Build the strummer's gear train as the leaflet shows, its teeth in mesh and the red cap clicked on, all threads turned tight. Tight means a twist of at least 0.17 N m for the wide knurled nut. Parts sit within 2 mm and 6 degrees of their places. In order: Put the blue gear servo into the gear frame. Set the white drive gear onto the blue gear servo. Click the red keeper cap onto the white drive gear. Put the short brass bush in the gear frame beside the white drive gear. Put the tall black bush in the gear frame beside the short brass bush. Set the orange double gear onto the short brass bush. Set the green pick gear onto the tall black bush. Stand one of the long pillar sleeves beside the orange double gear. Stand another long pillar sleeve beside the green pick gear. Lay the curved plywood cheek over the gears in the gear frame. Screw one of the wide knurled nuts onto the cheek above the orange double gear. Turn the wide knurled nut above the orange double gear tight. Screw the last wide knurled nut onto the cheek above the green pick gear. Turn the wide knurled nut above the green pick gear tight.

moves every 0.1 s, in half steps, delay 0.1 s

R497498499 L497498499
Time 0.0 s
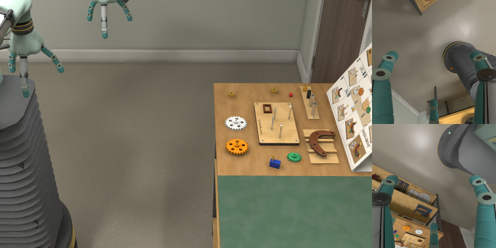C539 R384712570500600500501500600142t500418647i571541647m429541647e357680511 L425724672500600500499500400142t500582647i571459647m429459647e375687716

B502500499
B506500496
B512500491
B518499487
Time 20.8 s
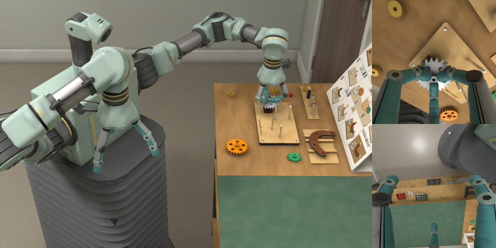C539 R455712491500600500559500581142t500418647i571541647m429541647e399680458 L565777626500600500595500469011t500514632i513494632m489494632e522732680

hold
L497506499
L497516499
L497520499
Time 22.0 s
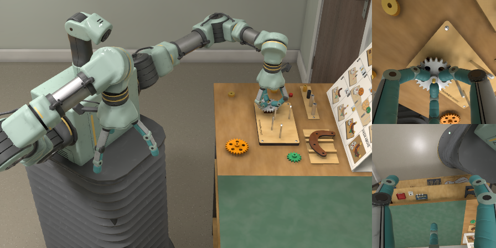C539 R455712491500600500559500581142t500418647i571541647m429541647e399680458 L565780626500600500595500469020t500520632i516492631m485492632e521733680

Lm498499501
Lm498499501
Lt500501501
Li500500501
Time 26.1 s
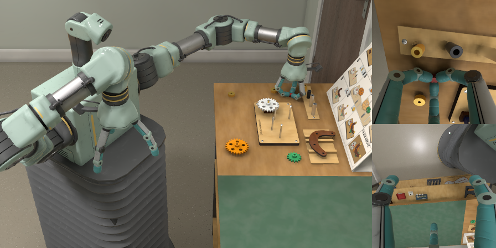C539 R455712491500600500559500581142t500418647i571541647m429541647e399680458 L590790653500600500558500418008t500512632i510494632m489494632e524734678

L496478498
L491460494
L478440478500498500500
L460434462500494500500
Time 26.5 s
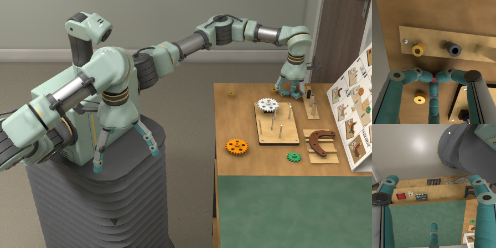C539 R455712491500600500559500581142t500418647i571541647m429541647e399680458 L590787652500600500558500419008t500512632i511494632m490494632e524734678

L440440439500490500500
L424448423500488500500
L415456413500488500500
L409460412500486500500
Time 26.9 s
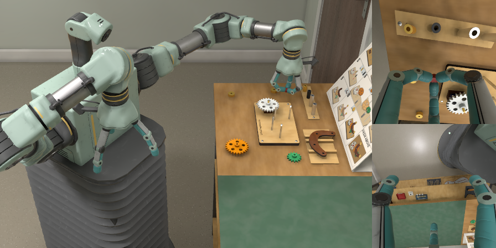C539 R455712491500600500559500581142t500418647i571541647m429541647e399680458 L581778643501600500562499421008t500512632i511494632m490494632e522733680

L415464417501486502500
L424470426501488502500e503486493
L443488444
L461506464498494501500
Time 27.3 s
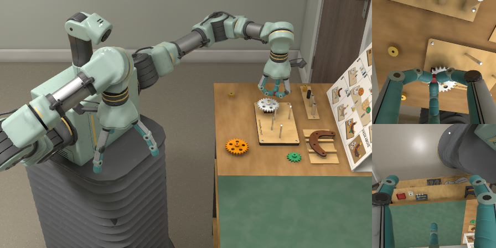C539 R455712491500600500559500581142t500418647i571541647m429541647e399680458 L569773630501600500567500426008t500512632i511494632m490494632e522732679

L478512481
L490510492498498501500
hold
L497498499
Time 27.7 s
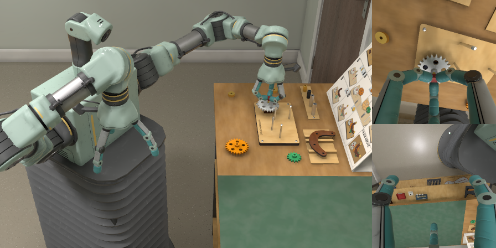C539 R455712491500600500559500581142t500418647i571541647m429541647e399680458 L565775627500600500569500427008t500512632i511494632m490494632e522732680

hold
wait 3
L498498501
L498502501
L498506501
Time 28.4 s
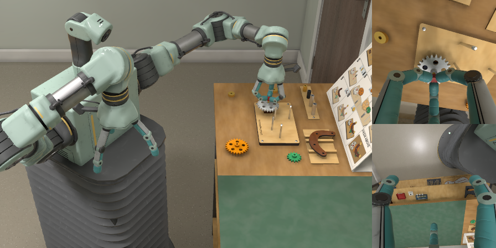C539 R455712491500600500559500581142t500418647i571541647m429541647e399680458 L565775627500600500569500427008t500512632i511494632m490494632e522732680

L497508499
L497508499
hold
hold
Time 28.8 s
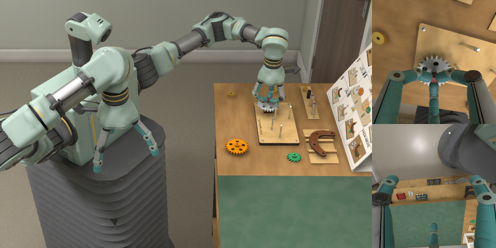C539 R455712491500600500559500581142t500418647i571541647m429541647e399680458 L565777627500600500569500427008t500512632i511494632m490494632e521732680

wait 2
L497500499
L497504499t500489492i483509486m515510487
L497508499
L498510501
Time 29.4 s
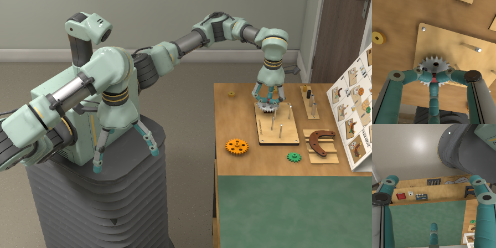C539 R455712491500600500559500581142t500418647i571541647m429541647e399680458 L565777627500600500569500427008t500512632i511494632m490494632e521733680

L498510501
hold
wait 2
L498502501
L498498501
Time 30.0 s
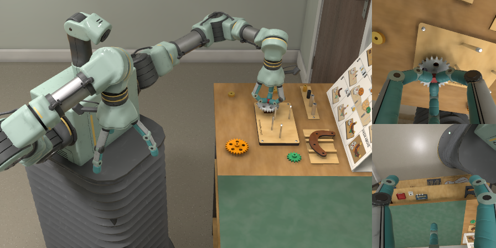C539 R455712491500600500559500581142t500418647i571541647m429541647e399680458 L565778627500600500569500427008t500512631i511494632m490494631e521733680

L498492501
L497488499
L497488499
hold
